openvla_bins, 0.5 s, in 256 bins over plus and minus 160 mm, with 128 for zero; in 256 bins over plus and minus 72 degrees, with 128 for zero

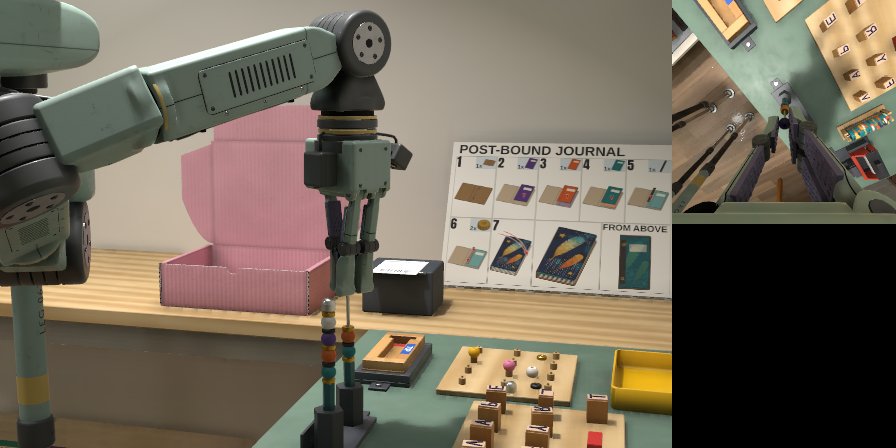R 12 56 1004, 0 99 14, 62 11 -77, 12. Camera 369, 0 -99 -14

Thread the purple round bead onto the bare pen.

128 141 130 128 128 128 17
